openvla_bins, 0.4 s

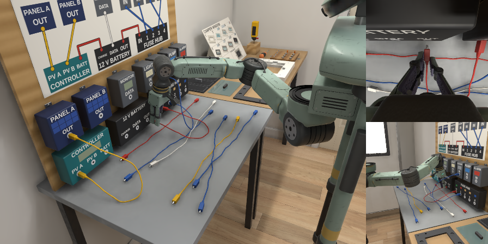R -111 -10 1177, -16 78 61, 50 -47 73, 12. Base. Camera 648, -6 -86 -51

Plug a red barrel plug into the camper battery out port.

119 125 133 128 128 128 0 128 128 128
